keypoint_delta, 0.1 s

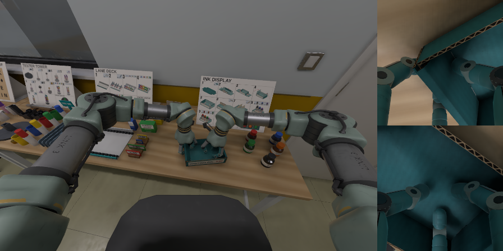R 115 555 379, -17 99 -1, 98 17 13, 30, tips 0 -23 146, 20 11 147, -20 11 146. L -18 550 394, 0 100 0, 99 0 10, 30, tips 0 24 147, 20 -12 147, -19 -12 147. Base. Head 0 44. Camera 1414, 0 69 72, 100 0 0

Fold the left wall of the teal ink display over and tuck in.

R501515498494499499504501500t500500500i498504501m495506504 L499500501469500497530500503t500475487i471518480m527517481 B500500500
